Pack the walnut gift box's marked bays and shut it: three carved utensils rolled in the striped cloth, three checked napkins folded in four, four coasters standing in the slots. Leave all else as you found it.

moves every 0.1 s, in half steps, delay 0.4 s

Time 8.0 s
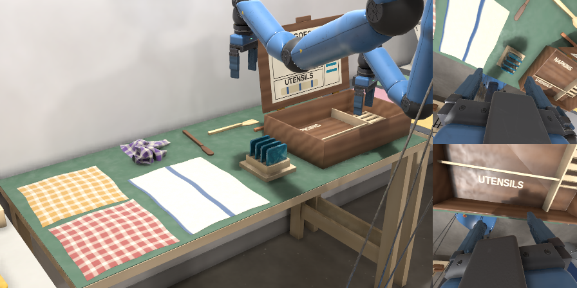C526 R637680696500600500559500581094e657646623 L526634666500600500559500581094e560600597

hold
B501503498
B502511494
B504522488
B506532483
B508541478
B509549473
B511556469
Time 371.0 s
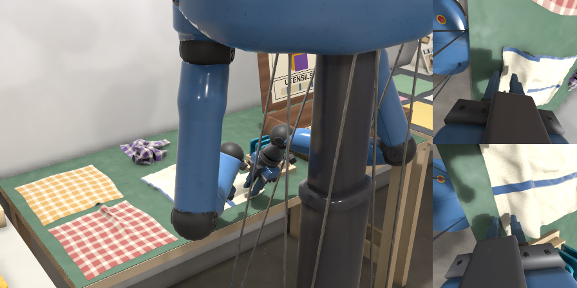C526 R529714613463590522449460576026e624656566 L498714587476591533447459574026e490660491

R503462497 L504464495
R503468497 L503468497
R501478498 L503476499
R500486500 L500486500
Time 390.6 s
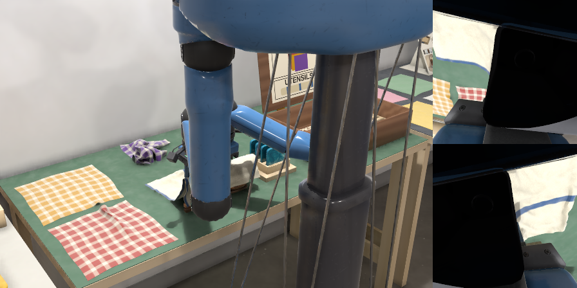C526 R507702615496600506438492578020e582666585 L485702597495600506561508421021e499666518

R503498497502500501500 L501500496502498501500
R506500494 L504502493503498503500
R510502488503500503500 L508502488503500503500
R514500483506502506500 L512502483505500504500
R517502478508502507500 L515502479506500506500
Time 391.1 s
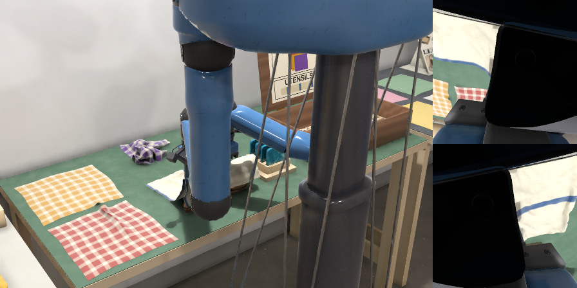C526 R507702615496600506438493578020e581666585 L485702597496600505561507421021e499666518

R518502476508502507500 L516502476508500507500
R518502476506502506500 L516504476508500507500
R518504476506502506500 L516506476508500507500
R517508478506502506500 L515510478507500504500
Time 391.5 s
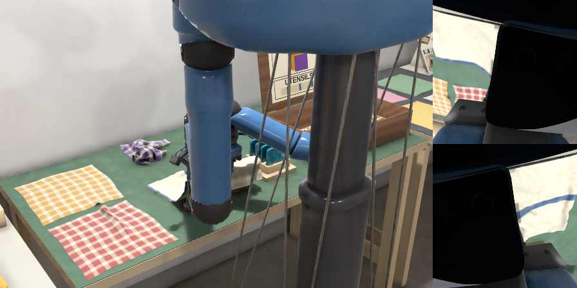C526 R509703612493599509439488578020e585666584 L487703594493599509561511422021e499665514

R515512479505500504500 L515514479503500503500
R514518481 L513520479501500503500
R514522483 L512524483
R511524485 L509526486
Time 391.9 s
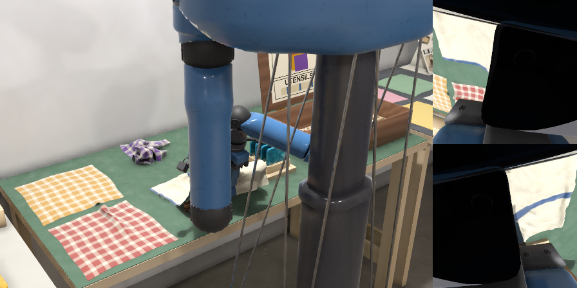C526 R513704606489598515440481578020e594665581 L491704589489598515560519422021e499664504

R508526488 L508528488
R504526493496500499500 L504528493497500497500
R500526500493500496500 L500526500494500494500
R498526506492502493500 L496526507490500493500
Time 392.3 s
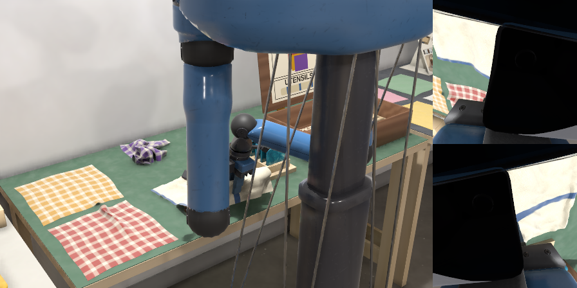C526 R516708602488598517440479578020e600665581 L493708585487598517559521422021e497663497

R495526509490500493500 L493526508490500493500
R493524510490500493500 L493524510492498493500
R493520510492500493500 L490520512491498495500
R492514512493500496500 L490516512491500495500
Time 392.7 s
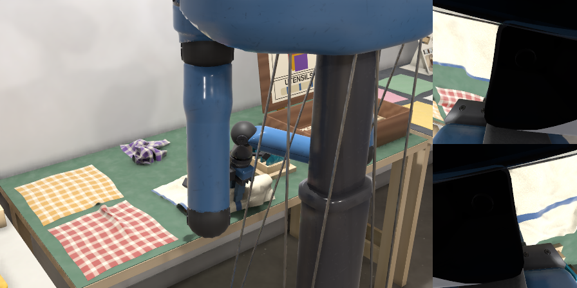C526 R516714601490599514440483578020e601665581 L494714584490599513560516421021e498662496

R492512512493500496500 L490512512494500494500
R495508509495500496500 L493508508495498496500
R497504503497500497500 L496504505496498499500
R499500502 L497502501
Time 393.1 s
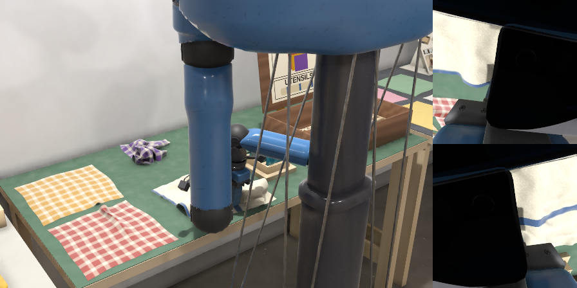C526 R515719604496600507440492579020e596665581 L492719587495600506560508420021e499664503

hold
hold
R501500498500500500516 L500500500500500500515
L500500500
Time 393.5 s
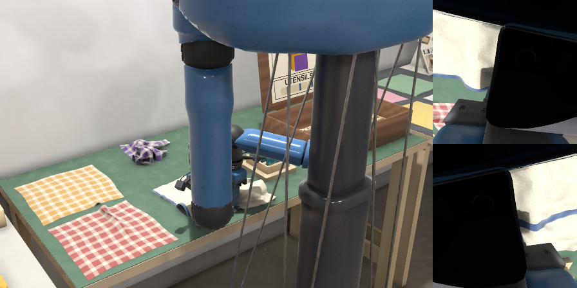C526 R513721606498600503440496580020e591666582 L491721588498600503560503420021e500665507

R500498500
hold
hold
hold
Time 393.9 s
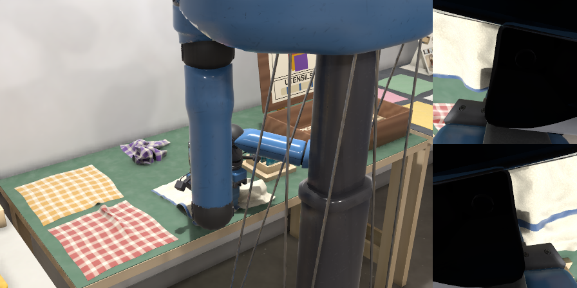C526 R513721605498600503440497580020e591666582 L491721588498600503560504420021e500665507

hold
hold
hold
hold
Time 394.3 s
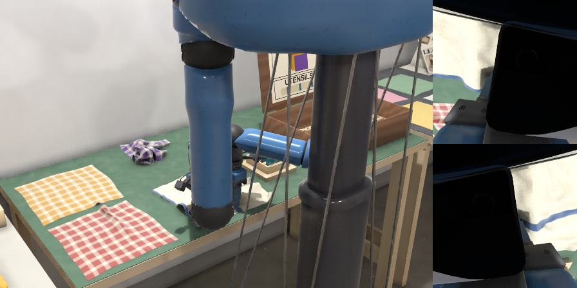C526 R513721605498600503440496580036e591666582 L491721588498600503560504420036e500665507

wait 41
L500498500
hold
hold
R500498500
L500498500
R500496500 L500496500
R500492500 L500492500
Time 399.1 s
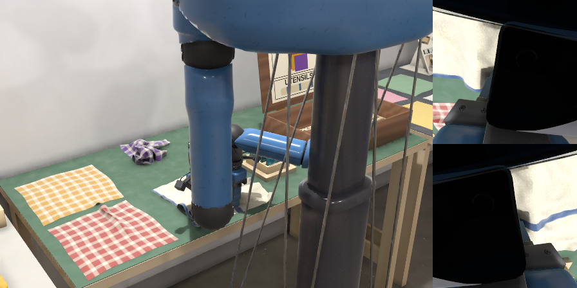C526 R513721605498600503440496580036e591666582 L491721588498600503560504420036e500665507

R500486500501500503500 L500486500502500501500
R500476500503500503500 L500474500503500503500
R502464501505500504500 L500464500505500504500
R500458500505500504500 L500460500505500504500
R500462500505500504500 L500462500505500504500
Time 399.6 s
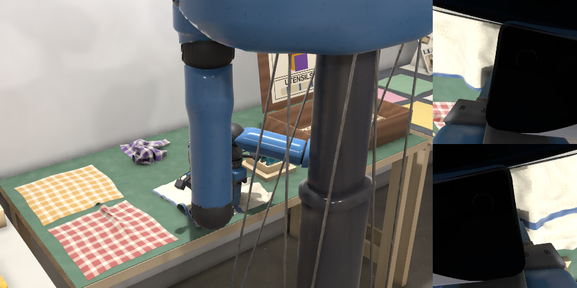C526 R513720606498600503440496580036e591666582 L491720588498600503560504420036e500665507

R497472501 L500472500503500503500
R500482500504500501500 L499482502501500503500
hold
R500498500500500500500 L500498500
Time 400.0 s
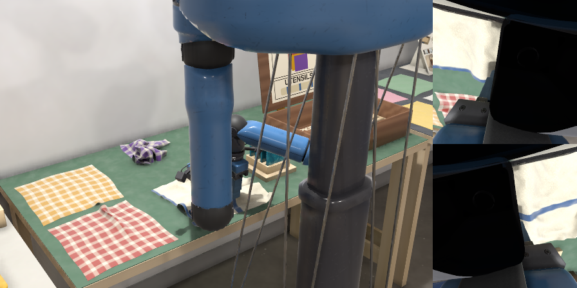C526 R513712606495600507440491579036e593665582 L491712588495600507560508421036e499664506

hold
hold
R504500501 L503500499
R510502501498502499500 L505502497500500500497
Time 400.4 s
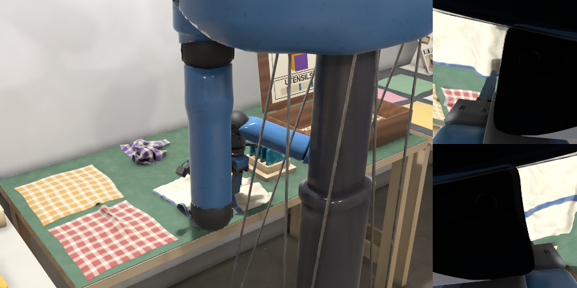C526 R513709606494599509440489579036e593665582 L491709589494599508560510421036e499664505

R518504501 L509504497499502497500
R527506502497504497497 L514506496497506497500
R534506504497506497500 L518508495495506496500
R538506505497506497500 L518510495493506496500
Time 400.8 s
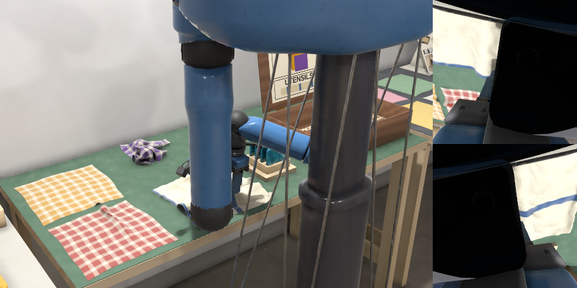C526 R514709606494599509440490579036e593665581 L491709588494599508560510421036e499664505

R539508504495504496500 L518510495495506496495
R539510504495504496497 L520510496495508496493
R539508504497506497500 L519512493495508496500
R539508504497506497500 L516514495495506496500
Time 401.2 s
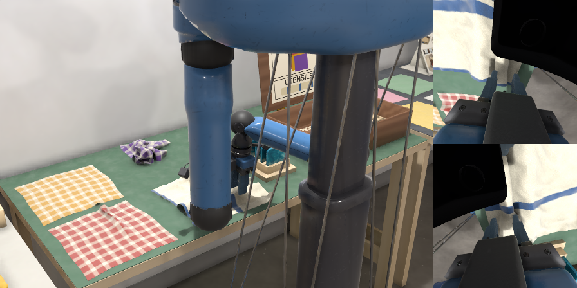C526 R520710606496600506443493582033e597665580 L495710587496600505557506418033e499664505

R537510503495506496500 L514516496
R532514504 L509520499
R521522500498502499500 L504524499
R511530497498502499497 L504524499
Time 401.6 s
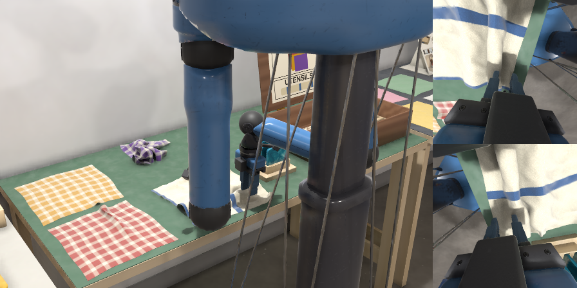C526 R529712607499600503446497584030e603664577 L499713586499600501553501415026e498665506

R503532497 L503524499
R499528497 L503520499
R499520497 L503524499
R498512499 L500524500
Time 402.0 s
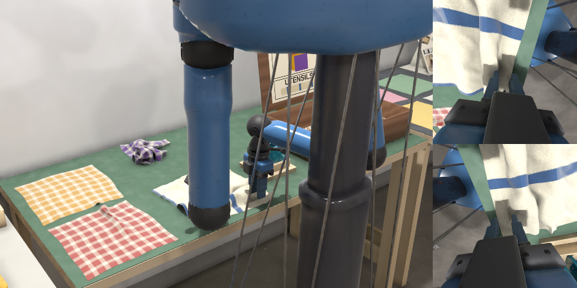C526 R535716607500600500448500585030e607663574 L500718586500600500552500415026e498665506

hold
hold
R500502500
hold
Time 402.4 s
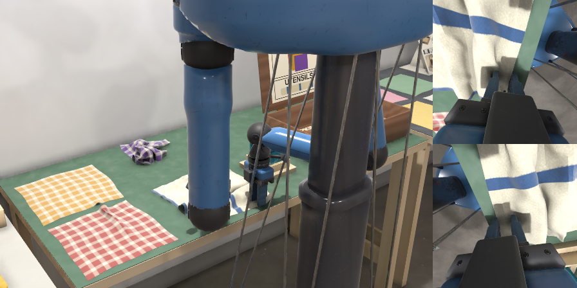C526 R535722607500600500448500586027e608663573 L501722586499600501552501415026e498664506

hold
hold
R499500502500500500496 L497502501498500499495
R497500503 L497502503
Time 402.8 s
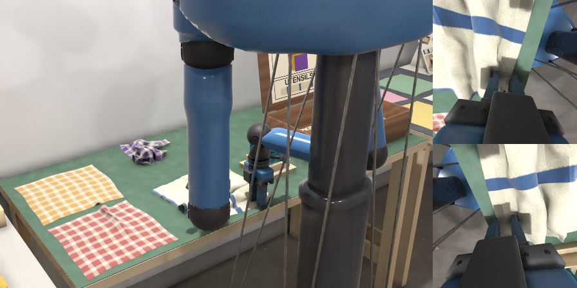C526 R535722607500600500448500586027e608663574 L501722586499600501552501415026e498664506

R496502505500500500494 L497504503499500497494
R496502505501500498494 L497504503501500498494
R497500503 L497502503500500500500
R499500504500500500494 L497502503498500499495
R498502506 L496504505
